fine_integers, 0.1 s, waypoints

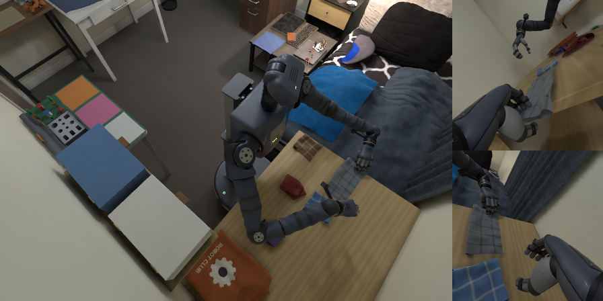R 552 -45 142, 9 11 -99, 67 73 14, 50, tips 15 14 125, 21 79 126, 4 80 125, -13 80 121, -27 82 110. L 541 302 -21, 14 -56 -82, -20 80 -57, 34, tips 15 -23 124, 21 -71 125, 4 -72 125, -12 -68 122, -28 -70 109. Base. Camera 301 -566 1310, -29 33 -90, 79 62 -3
55212,-4523,14222,11110,28785,2056,5043,1515,1413,12465,2112,7934,12568,360,7979,12542,-1290,8016,12145,-2748,8155,10967,54110,30175,-2063,-3529,29045,-9158,3371,1536,-2303,12424,2092,-7130,12546,424,-7220,12532,-1243,-6843,12189,-2774,-7047,10873,0,0,0

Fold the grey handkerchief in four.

55219,-4507,14283,11109,28786,2052,4981,1525,1389,12465,2108,7916,12569,363,7985,12538,-1288,8035,12147,-2743,8174,10964,54197,30246,-2060,-3490,29152,-9003,2569,1536,-2703,12424,2092,-6630,12546,424,-6720,12532,-1243,-6510,12189,-2774,-6647,10873,4,5,-3
